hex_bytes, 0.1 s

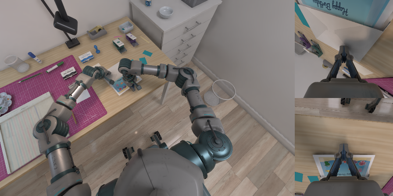R -96 719 374, 8 99 -9, -74 0 -68, 0. L -278 713 502, 12 81 58, -64 51 -57, 0. Base. Camera 737, 0 92 39, 100 0 0

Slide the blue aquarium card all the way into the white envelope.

7B580180D800800800FF5800800800800800800FFF800800800
